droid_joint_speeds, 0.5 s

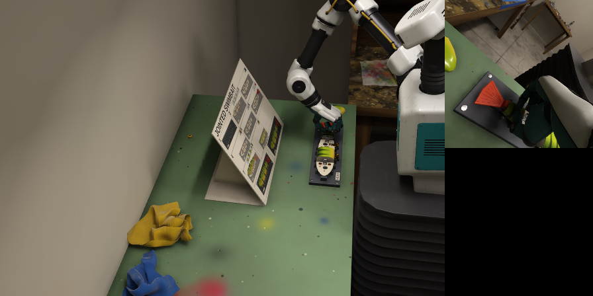R joints -43 141 111 -39 62 8, 280 -277 36, -2 10 -99, -100 -2 2, 0, tips 18 34 107, 19 53 108, 7 43 74, -10 40 66, -21 39 59. Torso joints 270. Base. Camera 265 1283 1226, 19 -76 -63, -98 -20 -5

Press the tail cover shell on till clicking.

[-0.07, 0.02, -0.03, 0.01, -0.05, -0.03, 1.00, -0.001, 0.008, 0.000, 0.000, 0.000, 0.000, 0.000, 0.000, 0.000, 0.000, 0.000, 0.000, 0.000, 0.000, 0.000, -0.001, 0.000, 0.000, 0.000]
